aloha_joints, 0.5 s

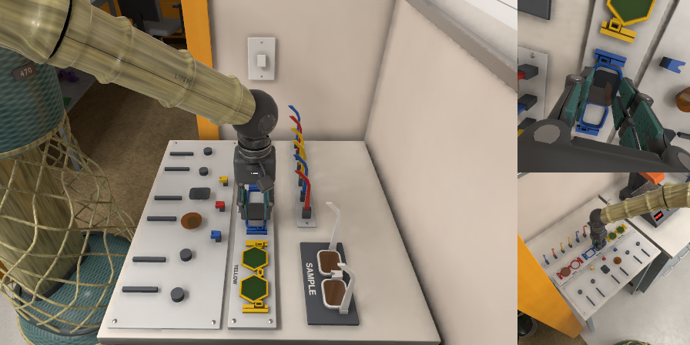R joints 115 16 42 91 -60 -52 -55, 798 -45 46, 0 1 -100, -95 -32 -1, 37. Torso joints 735. Base. Camera 990 -554 592, -26 72 -64, 94 34 0
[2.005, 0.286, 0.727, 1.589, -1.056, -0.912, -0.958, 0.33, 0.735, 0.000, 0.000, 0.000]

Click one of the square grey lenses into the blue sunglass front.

[1.990, 0.280, 0.717, 1.584, -1.062, -0.896, -0.956, 0.29, 0.735, 0.000, 0.000, 0.000]
